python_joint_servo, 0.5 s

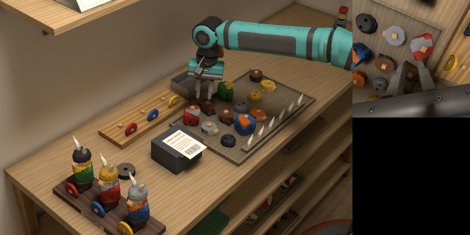R joints -17 3 97 2 80 67, 660 192 110, -2 3 -100, 77 64 0, 28. Base. Camera -241 1190 1043, 57 -55 -61, -68 -73 3
arm.servo_j([-0.299, 0.059, 1.693, 0.031, 1.395, 1.169])
arm.gripper.move(0.028)
base.move(0.000, 0.000, 0.000)

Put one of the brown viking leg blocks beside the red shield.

arm.servo_j([-0.247, -0.053, 1.865, -0.003, 1.327, 1.765])
